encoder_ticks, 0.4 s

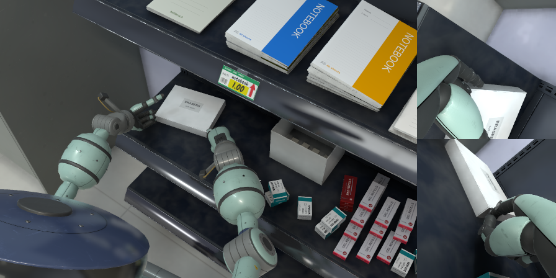R joints 51 -8 -55 38 -153 25 174, 702 118 1, 37 4 -93, 63 72 29, 0, tips 33 78 95, 27 108 122, 6 40 64, -10 38 59. L joints 25 20 -2 75 34 -47 135, 719 345 71, 90 -42 -5, -11 -35 93, 72, tips 15 12 123, 17 -106 124, 6 -44 74, -10 -40 66. Torso joints 56. Camera -107 -348 1250, 52 33 -79, 47 -88 -6
2631,1952,1423,2484,306,2334,4022,0,33,78,95,27,108,122,6,40,64,-10,38,59,2329,2280,2028,2900,2430,1508,3588,72,15,12,123,17,-106,124,6,-44,74,-10,-40,66,56

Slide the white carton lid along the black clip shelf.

2637,1999,1336,2574,373,2373,4035,0,33,79,95,31,113,120,6,40,64,-10,38,59,2279,2294,2045,2963,2440,1493,3598,71,15,12,123,14,-105,124,6,-44,74,-10,-41,66,56
